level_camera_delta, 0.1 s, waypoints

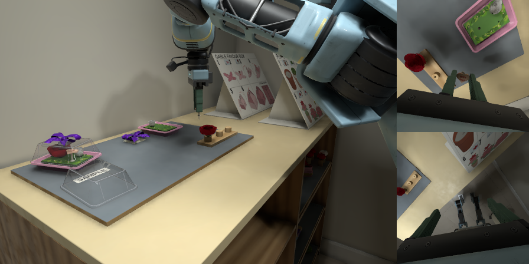R 371 -39 835, 0 100 0, 90 0 43, 110. L -2 164 854, 1 100 1, -18 0 98, 29. Base. Camera 259, 0 28 96, 100 1 0

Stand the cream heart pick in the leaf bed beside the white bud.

R500499500 L477501506500479500497 B499500500
